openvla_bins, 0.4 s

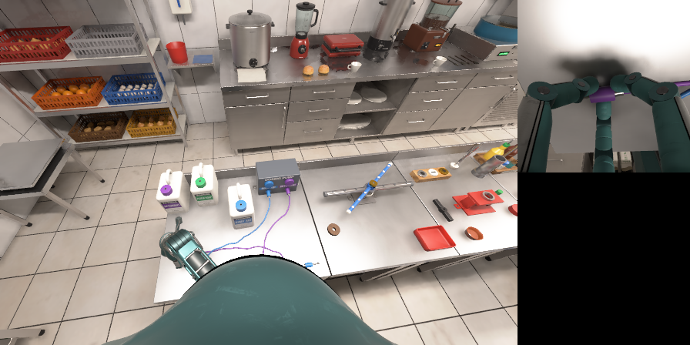R -294 325 777, 0 61 79, 90 34 -26, 19, tips 0 -15 151, 15 9 151, -18 10 152. Base. Camera 829, 0 -61 -79

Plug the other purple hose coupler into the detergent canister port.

128 128 128 128 128 128 42 128 124 129 135 131 130 119 133 131 128 128 128
